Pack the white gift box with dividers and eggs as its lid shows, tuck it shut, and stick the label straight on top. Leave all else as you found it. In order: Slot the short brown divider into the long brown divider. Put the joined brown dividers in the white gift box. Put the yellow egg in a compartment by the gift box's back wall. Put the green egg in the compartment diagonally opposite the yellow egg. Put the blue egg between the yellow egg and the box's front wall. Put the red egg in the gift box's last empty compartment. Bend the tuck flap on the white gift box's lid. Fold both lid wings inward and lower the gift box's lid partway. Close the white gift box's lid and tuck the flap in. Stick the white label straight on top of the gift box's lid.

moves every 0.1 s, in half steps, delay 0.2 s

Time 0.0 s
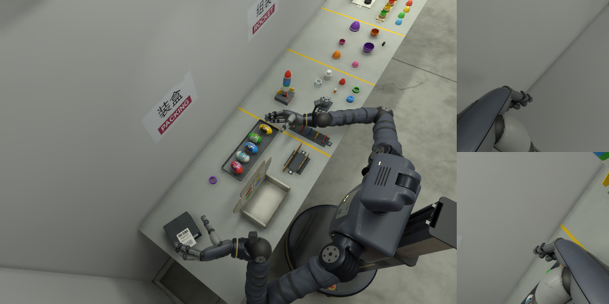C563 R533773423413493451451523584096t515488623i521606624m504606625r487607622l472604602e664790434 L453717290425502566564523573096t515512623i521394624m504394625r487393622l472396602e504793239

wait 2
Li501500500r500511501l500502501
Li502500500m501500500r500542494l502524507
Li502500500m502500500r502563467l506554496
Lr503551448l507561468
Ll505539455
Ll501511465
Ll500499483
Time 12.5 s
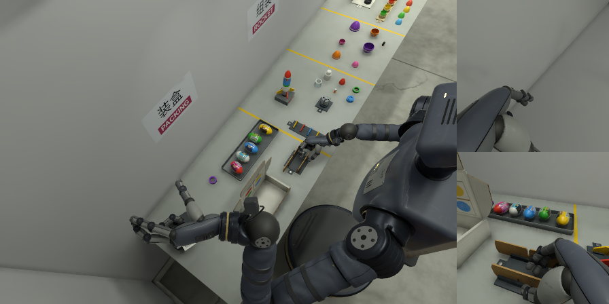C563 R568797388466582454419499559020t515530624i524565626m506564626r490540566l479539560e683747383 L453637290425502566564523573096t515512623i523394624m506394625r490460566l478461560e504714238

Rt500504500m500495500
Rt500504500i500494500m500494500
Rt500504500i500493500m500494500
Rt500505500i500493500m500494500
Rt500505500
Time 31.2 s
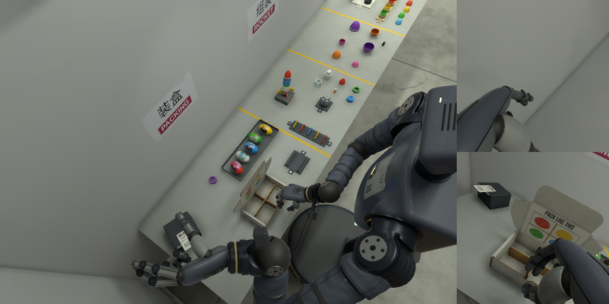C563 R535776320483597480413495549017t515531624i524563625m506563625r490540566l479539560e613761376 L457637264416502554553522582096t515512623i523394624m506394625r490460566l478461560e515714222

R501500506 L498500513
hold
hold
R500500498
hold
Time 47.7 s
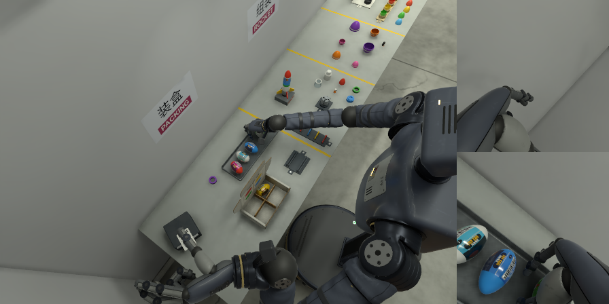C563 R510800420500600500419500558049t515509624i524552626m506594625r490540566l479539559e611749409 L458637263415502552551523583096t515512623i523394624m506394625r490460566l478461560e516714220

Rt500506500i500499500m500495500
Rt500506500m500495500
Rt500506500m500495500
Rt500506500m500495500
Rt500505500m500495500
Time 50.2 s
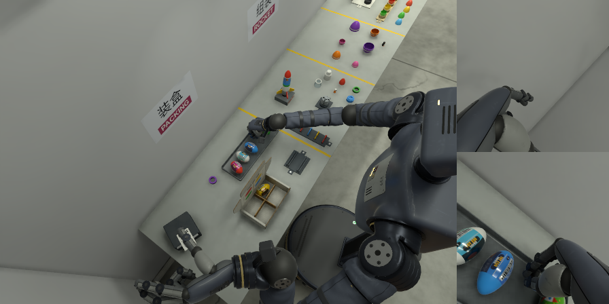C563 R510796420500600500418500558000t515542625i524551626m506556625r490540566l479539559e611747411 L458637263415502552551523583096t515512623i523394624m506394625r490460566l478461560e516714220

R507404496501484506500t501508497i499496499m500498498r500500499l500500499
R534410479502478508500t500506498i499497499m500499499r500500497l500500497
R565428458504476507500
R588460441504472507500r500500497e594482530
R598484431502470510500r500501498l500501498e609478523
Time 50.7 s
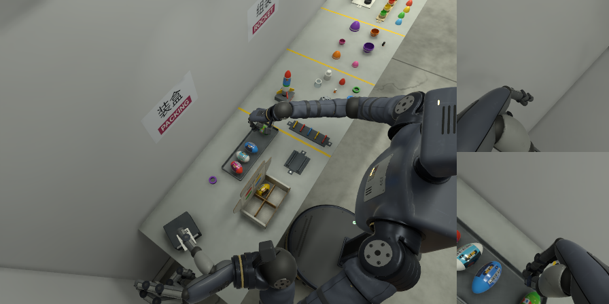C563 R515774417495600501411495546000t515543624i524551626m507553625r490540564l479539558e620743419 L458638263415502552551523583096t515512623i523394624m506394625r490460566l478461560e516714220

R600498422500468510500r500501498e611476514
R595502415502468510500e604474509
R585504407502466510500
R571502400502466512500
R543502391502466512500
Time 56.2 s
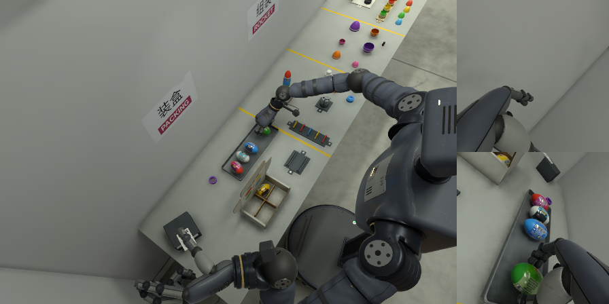C563 R523800432491599510425500434050t515514625i524579625m506579625r490540566l478539560e616723434 L458637263415502552551523583096t515512623i523394624m506394625r490460566l478461560e516714220

Rt500507500i500495500m500495500
R500500500
Ri500495500m500495500
Rt500502500i500499500m500499500
Rt500506498i500498499m500498499l500500499
Rt501511498i499496499m500496499r500500497l501500497
R500492500t501511498m500495499
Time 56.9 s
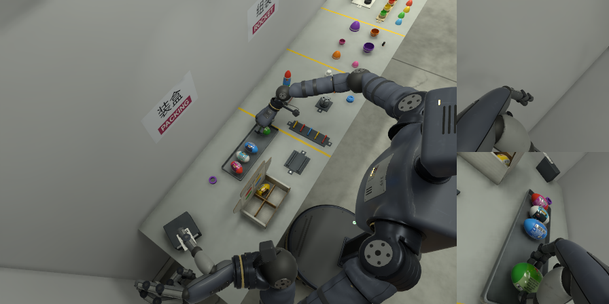C563 R523799432491599510425500434043t515518625i524576626m506576626r490540566l478539560e616723434 L458637263415502552551523583096t515512623i523394624m506394625r490460566l478461560e516714220

R500480500i499495500l501501497
R502466498r500500497l501501497
R503456495500502500500
R514448479498508500500r499500497l500500498
R530446449494518499500i500495499r499500497l500500498
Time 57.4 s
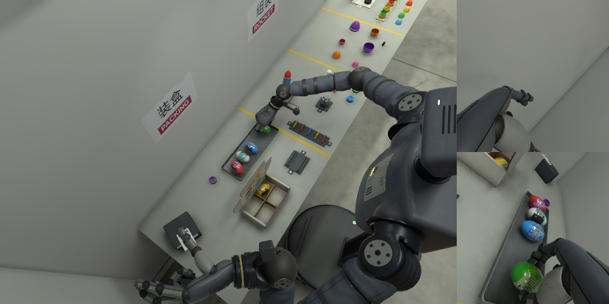C563 R523794431491599510425500434042t515519624i523576626m506576625r491540561l479540555e618720436 L458637263415502552551523583096t515512623i523394624m506394625r490460566l478461560e516714220

R547452421491526498500
R556460405489530496500r500501498l500501498
R559468398487534497500
R558470396485538497500
R554470393485540495500r500501499l500501499
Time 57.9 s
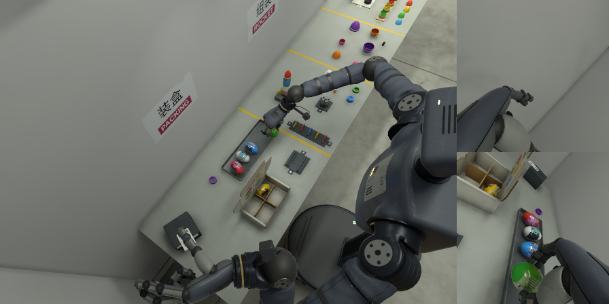C563 R534782413494600505412497452042t515519624i524576625m506576625r490541558l479540552e633713440 L458637263415502552551523583096t515512623i523394624m506394625r490460566l478461560e516714220

R545472391485542495500
R532474387485544495500
R515476385485544495500r500501499
R496478382485544497500
R476482384485544497500e425608423
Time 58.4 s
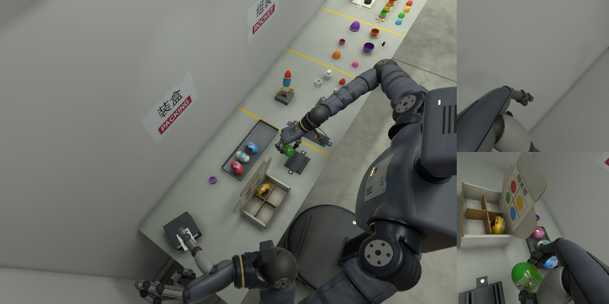C563 R546774382498600493401497489042t515519624i524576625m506576625r490542557l478542551e636724435 L458637263415502552551523583096t515512623i523394624m506394625r490460566l478461560e516714220

R459488388485544495500e405604405
R444494395487542495500e398592388
R434498399487540495500e398574380
R427498403487538497500e404552379
R424498405489536496500e410532380
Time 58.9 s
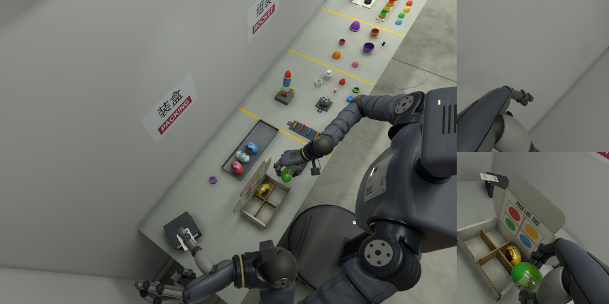C563 R536771352496598480405502530042t515519624i524576625m506576625r490542556l478542551e612750408 L458637263415502552551523583096t515512623i523394624m506394625r490460566l478461560e516714220

R424500405491532498500e417518382
R434514416492526500500e439508400
R453534438494520499500
R473536467496512499500
R491520487
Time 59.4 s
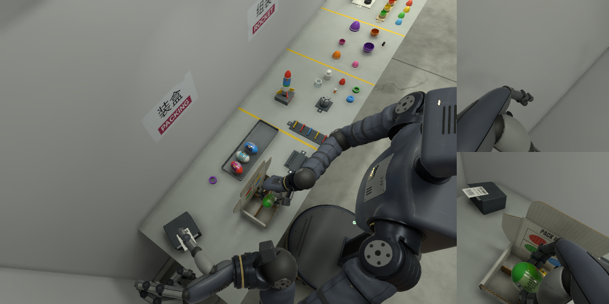C563 R517773327491596472418509557042t515519624i524576625m506576625r490542556l478542551e593755379 L458638262415502552551522583096t515512623i523394624m506394625r490460566l478461560e516714220

hold
hold
hold
R508522498501512494500
R514546499503522485500
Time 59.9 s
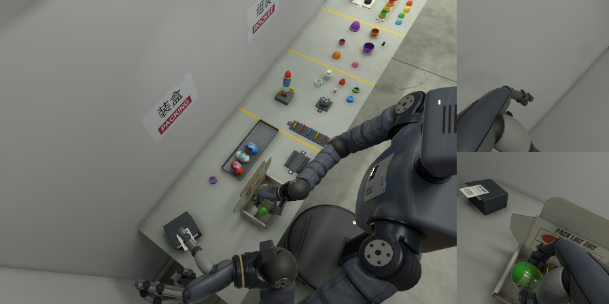C563 R514777324491595471420510559042t515519624i524576625m506576625r490542556l478542551e593755377 L458637263415502552551523583096t515512623i523394624m506394625r490460566l478461560e516714220

R512554500503522485500e501504473
R504550499502516489500e492498491
R502542500501508494500e489494506
R500532500e494496509
R500518502
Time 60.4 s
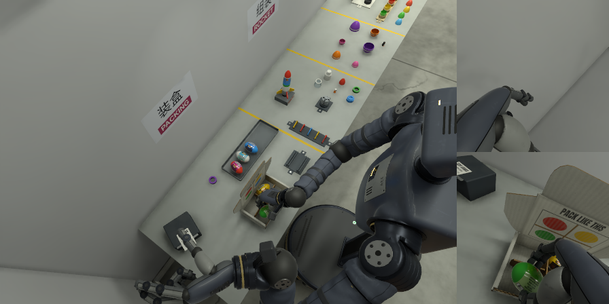C563 R517788323496597474432516571042t515519624i524576625m506576625r490542556l478542551e593755373 L458637262415502552551523583096t515512623i523394624m506394625r490460566l478461560e516714220

hold
hold
hold
Rt500507499i500496500m500496499
Rt500502500i500499500m500499500
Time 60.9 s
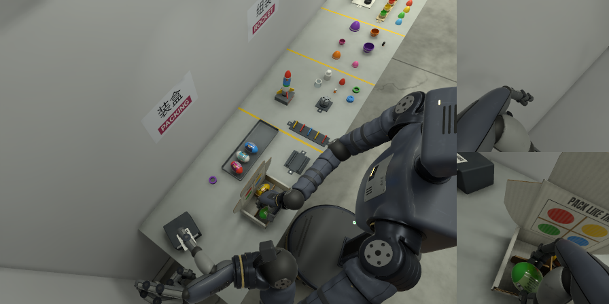C563 R517792324497597474432517571042t515519624i524576625m506576625r490542556l478542551e593755374 L458637262415502552551523583096t515512623i523394624m506394625r490460566l478461560e516714220

Rt500499500i500501500m500501500
Rt500498500i500502500m500502500
Ri500502500m500502500
Rt500499500
R500498500t500499500r500499502l500499501
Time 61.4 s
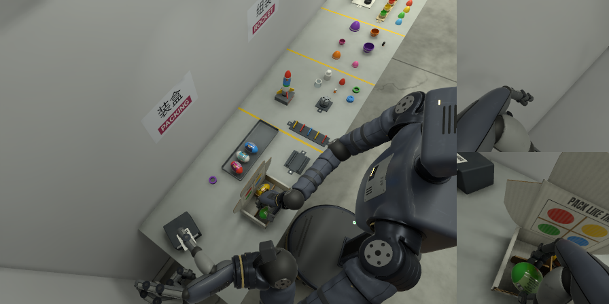C563 R517792324497597474432517571046t515517624i524578626m507578626r490542556l478542551e593755374 L458637262415502552551523583096t515512623i523394624m506394625r490460566l478461560e516714220

R500486500r500499504l500499503
R500472500t500499500l500499503
R503460504500496498500r500499506l501498506
R506450511501490494500l500500503
R523440534499478486500r500499505l500500503
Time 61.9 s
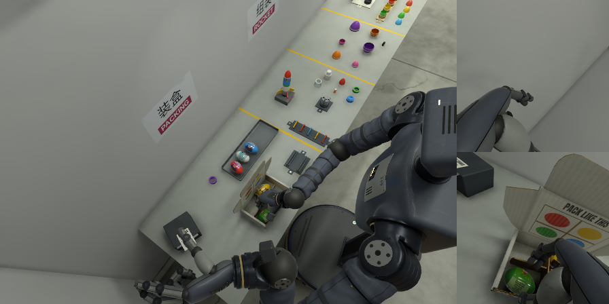C563 R517786324497597474431517570047t515516624i524578625m507578626r490541561l478540555e592755374 L458637262415502552551523583096t515512623i523394624m506394625r490460566l478461560e516714220

R539432559496464478500r500500502l500500502e490480573
R550434575495452475500r500500502e480456612
R553440581496448470500e480440622
R553444581496446468500l501500501e486434613
R550446575492444471500e494424611
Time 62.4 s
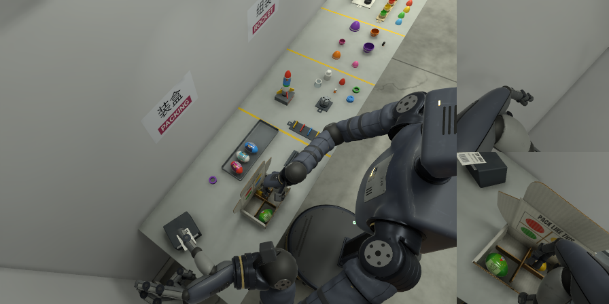C563 R528769340525594476416533543048t515516624i524578625m507578626r490540566l478539559e588746396 L458637263415502552551523583096t515512623i523394624m506394625r490460566l478461560e516714220

R548452574484442483500e523428612
R543458579476442493500
R534466585471444498500
R520474590470446502500
R504488591472450514500
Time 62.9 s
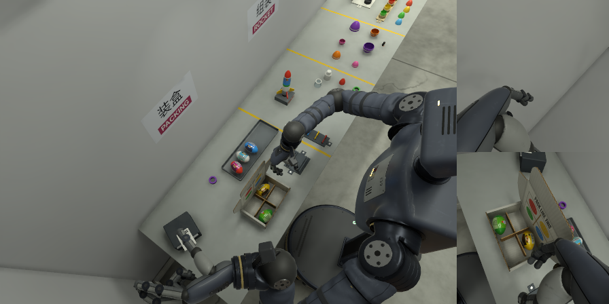C563 R541757361548586483412547489048t515516624i524578625m507578626r490540566l479539559e597730423 L458637262415502552551523583096t515512623i523394624m506394625r490460566l478461560e516714220

R492500591475454528500e574490532
R479514588477458537500e567502517
R468526584476462544500
R459536580481466547500
R450542576488472549500
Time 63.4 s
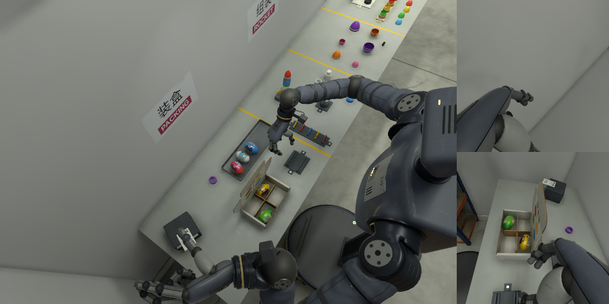C563 R537758385531593479418515444048t515516624i524578625m507578626r490540566l479539559e615728431 L458637262415502552551523583096t515512623i523394624m506394625r490460566l478461560e516714220

R446546574495480556500
R441550573500486561500
R440558574502490561500
R439566570503490556500
R446574544504492542500
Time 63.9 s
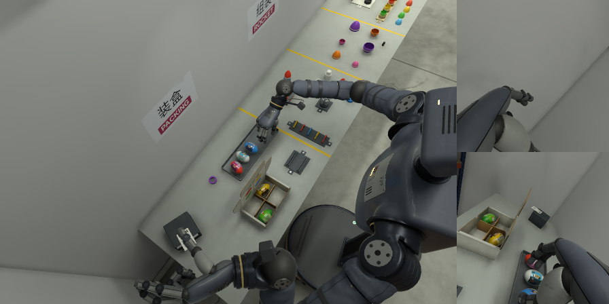C563 R520771406485596476434472430048t515516624i524578625m507578626r490540566l479539559e619735426 L458637262415502552551523583096t515512623i523394624m506394625r490460566l478461560e516714220

R458572513504496528500
R477544499503498514500
R495514497
hold
hold
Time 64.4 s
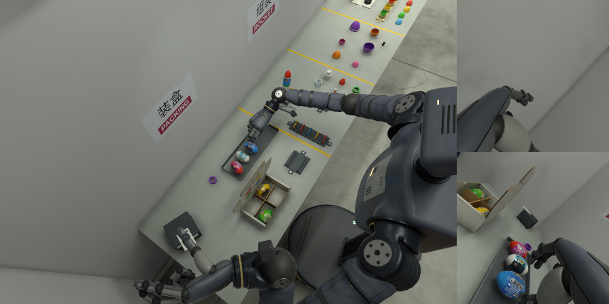C563 R510785412464591477444460428048t515516624i524578625m507578626r490540566l479539559e612741419 L458638262415502552551523583096t515512623i523394624m506394625r490460566l478461560e516714220

R493524493
R485548487500502500500
R482552483
R485542487
R490532490
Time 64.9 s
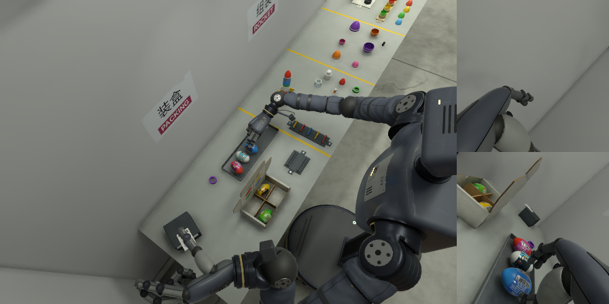C563 R508793410464591477443460428048t515516624i524578625m507578626r490540566l479539559e608743415 L458637263415502552551523583096t515512623i523394624m506394625r490460566l478461560e516714220

R493526493
R495516495
hold
hold
hold
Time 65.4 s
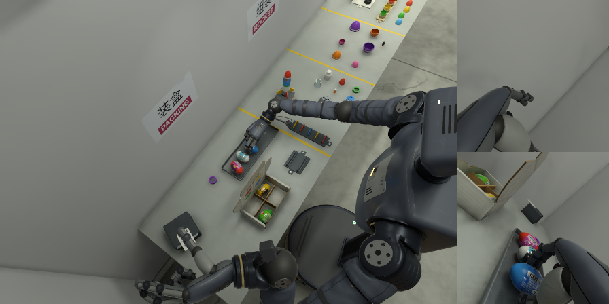C563 R506799408464591477444460428048t515516624i524578625m507578626r490540566l479539559e605744412 L458637263415502552551523583096t515512623i523394624m506394625r490460566l478461560e516714220

Rt500504500i500495500m500495500
R500500500498500500500t500505500
Rt500505500i500495500m500494500
Rt500501500i500499500m500499500
Rt500505499i499497499m500497499r500500499
Rt501510498i499496499m500496498r500500497l500500497
R502498500t501511498i499495499m500495498
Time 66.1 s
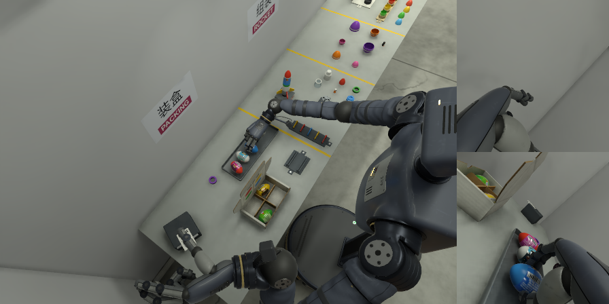C563 R506799408464590477444459428042t515518625i524574626m507575626r490540566l479539559e604744412 L458637262415502552551523583096t515512623i523394624m506394625r490460566l478461560e516714220

R502486502r500500497
R503474504m500494499r500500497l501500498
R507462503500502500500l501501498
R515452501500504498500r500500497l500501498
R537442492498512492500r500500497l500500498
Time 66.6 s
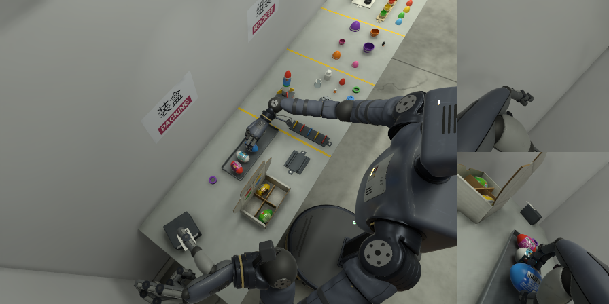C563 R506795408464590477443459428040t515519624i524574625m507574625r491540562l479539556e607744414 L458637263415502552551523583096t515512623i523394624m506394625r490460566l478461560e516714220

R562436481495522487500e597488537
R585438468492528483500t500510499r499501497l500501498
R596442460490534480500
R599446453489538478500
R595446448489540476500t500510498r500501499l500501499
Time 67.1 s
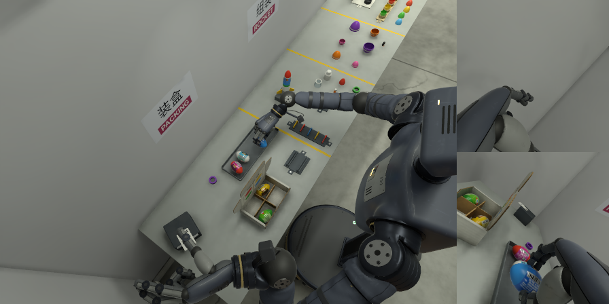C563 R522779404470593480427464442040t515519624i524574625m507574625r490540558l479541553e634739423 L458637263415502552551523583096t515512623i523394624m506394625r490460566l478461560e516714220

R582452434487540474500e577468507
R567458419487540474500e549502482
R537472403489542474500r500501499l500500499e506550452
R504486391490542473500
R473500387489542474500
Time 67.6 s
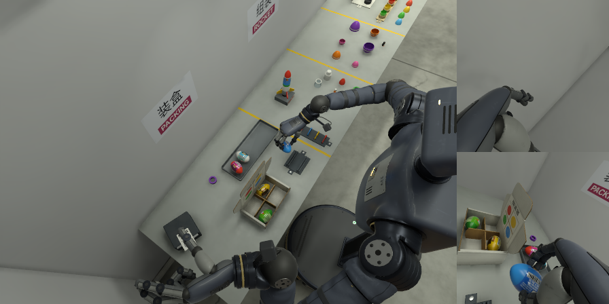C563 R545767386485597479405480477040t515519624i524574625m507574625r490542557l478542551e651736421 L458637263415502552551523583096t515512623i523394624m506394625r490460566l478461560e516714220

R451508392491542475500
R442514394492538479500
R444518397492532481500
R457534419495524485500
R473546446498516490500
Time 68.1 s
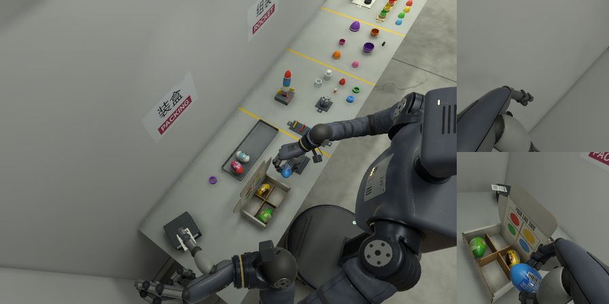C563 R536769356497596473401502516040t515519624i524574625m507574625r490542556l478542551e625759392 L458638262415502552551523583096t515512623i523394624m506394625r490460566l478461560e516714220

R489536476499508494500
R497514495
hold
hold
R503528505498506511500
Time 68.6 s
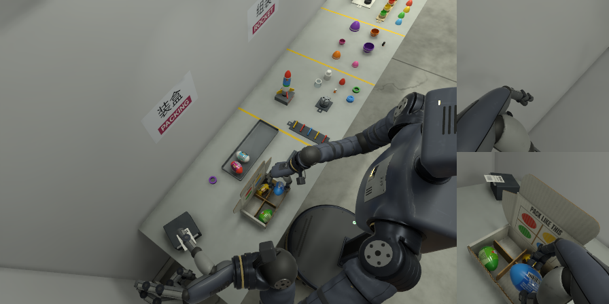C563 R531776346501596471404509526040t515519624i524574625m507574625r490542556l478542551e621761384 L458637263415502552551523583096t515512623i523394624m506394625r490460566l478461560e516714220

R504556509495512517500
R506560509495512515500
R503552505496508511500
R500544502499504506500
R500532500
